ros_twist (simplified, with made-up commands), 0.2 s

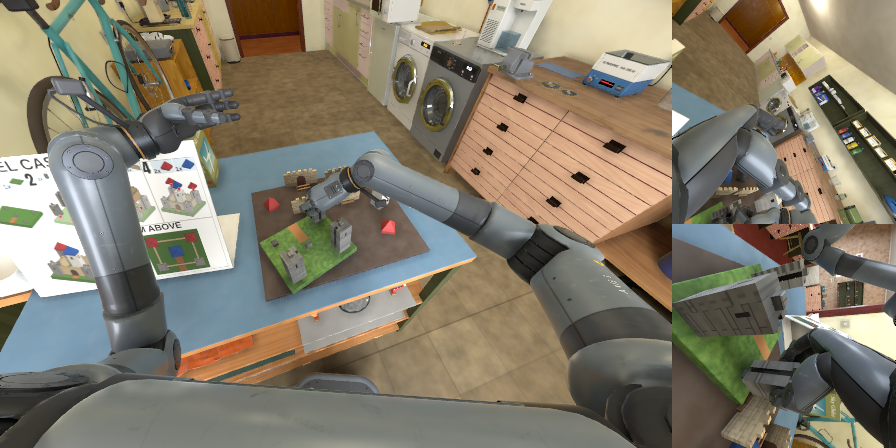R 576 88 106, 49 41 -77, -64 76 0, 35, tips 16 22 123, 26 73 125, 6 73 124, -13 42 57. L 548 240 394, 27 -96 3, -95 -26 15, 96, tips 17 13 122, 29 -106 123, 6 -107 125, -18 -107 121. Base. Head 3 52. Camera 126 5 590, 62 4 -78, 6 -100 0

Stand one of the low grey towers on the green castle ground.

right_twist: {linear: {x: -0.002, y: -0.005, z: -0.015}, angular: {x: 0.00, y: 0.00, z: 0.00}}
right_gripper: {position: 0.020}
right_thumb: {thumb_x: 0.000, thumb_y: 0.000, thumb_z: 0.000}
right_index: {index_x: 0.000, index_y: 0.000, index_z: 0.000}
right_middle: {middle_x: 0.000, middle_y: 0.000, middle_z: 0.000}
right_ring: {ring_x: 0.000, ring_y: 0.000, ring_z: 0.000}
left_twist: {linear: {x: 0.000, y: 0.000, z: 0.000}, angular: {x: 0.00, y: 0.00, z: 0.00}}
left_gripper: {position: 0.096}
left_thumb: {thumb_x: 0.000, thumb_y: 0.000, thumb_z: 0.000}
left_index: {index_x: 0.000, index_y: 0.000, index_z: 0.000}
left_middle: {middle_x: 0.000, middle_y: 0.000, middle_z: 0.000}
left_ring: {ring_x: 0.000, ring_y: 0.000, ring_z: 0.000}
cmd_vel: {linear: {x: 0.000, y: 0.000}, angular: {z: 0.00}}
head: {pan: 0.00, tilt: 0.00}
